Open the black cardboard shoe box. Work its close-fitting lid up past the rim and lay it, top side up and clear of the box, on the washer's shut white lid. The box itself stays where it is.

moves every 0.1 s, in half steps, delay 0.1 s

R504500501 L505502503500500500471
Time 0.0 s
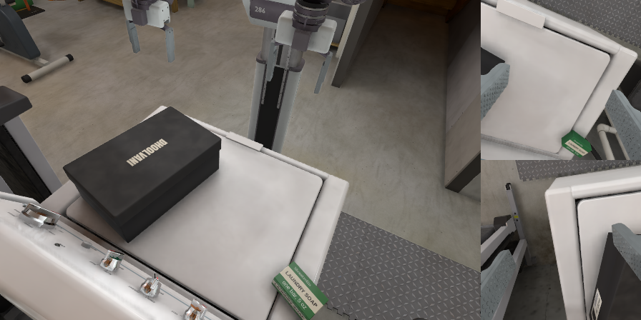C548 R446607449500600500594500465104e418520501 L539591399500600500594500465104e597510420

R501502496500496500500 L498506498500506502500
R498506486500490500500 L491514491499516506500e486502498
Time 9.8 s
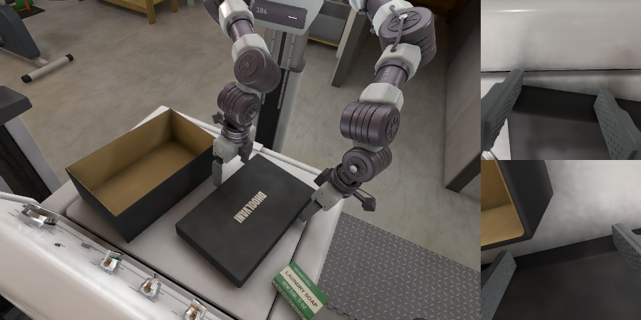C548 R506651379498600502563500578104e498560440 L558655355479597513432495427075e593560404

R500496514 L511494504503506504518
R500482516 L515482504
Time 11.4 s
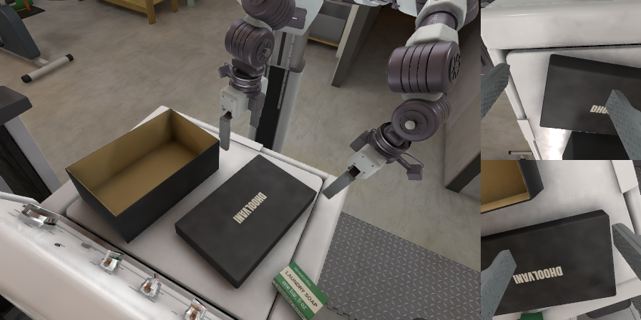C548 R510621384500600500563500577104e489536443 L569626356478596515430495429104e603541407

hold
hold
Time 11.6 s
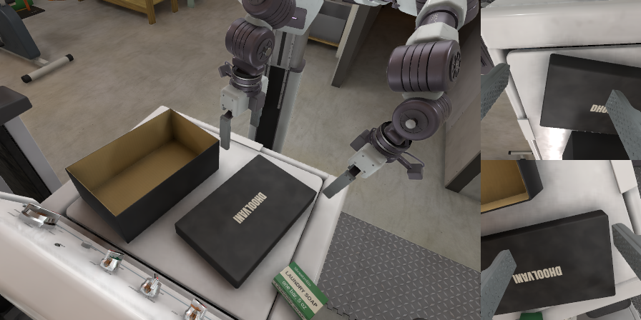C548 R510620385500600500563500578104e489536443 L569625356478596514430494429104e603540407

hold
hold
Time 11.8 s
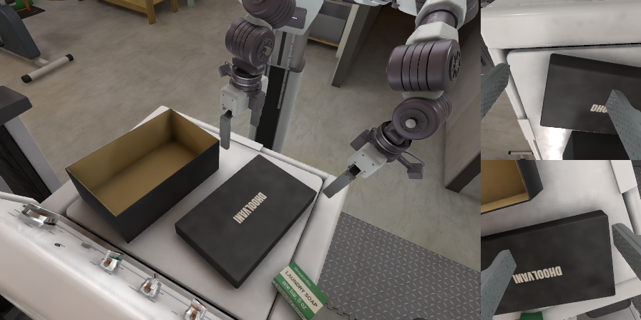C548 R510620385500600500563500577104e489536443 L569625356478596514430494429104e603541407

hold
hold
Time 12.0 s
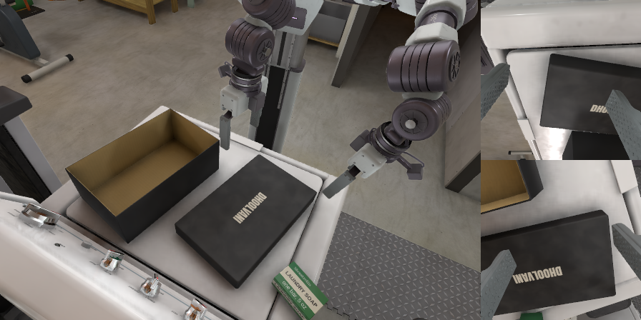C548 R510620384500600500563500577104e489536443 L569626356478596514430494429104e603541407

hold
hold
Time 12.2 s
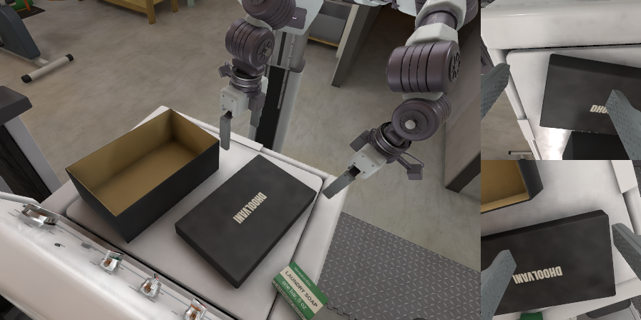C548 R510620384500600500563500578104e489536443 L569626356478596514430494429104e603541407

hold
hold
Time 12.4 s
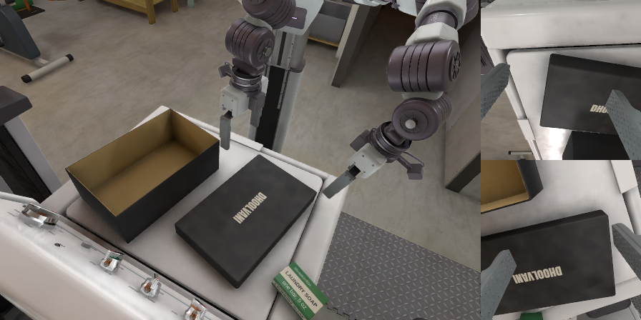C548 R510620384500600500563500578104e489536443 L569625356478596514430494429104e603541407

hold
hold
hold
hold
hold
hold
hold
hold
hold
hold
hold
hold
L500502512
done
